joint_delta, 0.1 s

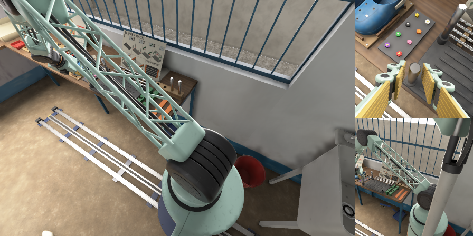R joints 8 60 77 -53 33 -84, 1050 -285 141, 27 -48 -84, -87 -49 0, 35. Torso joints 244. Base. Camera 17 147 843, 29 -50 -81, -86 -50 0

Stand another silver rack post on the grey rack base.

R500500500500500500507 B500500500
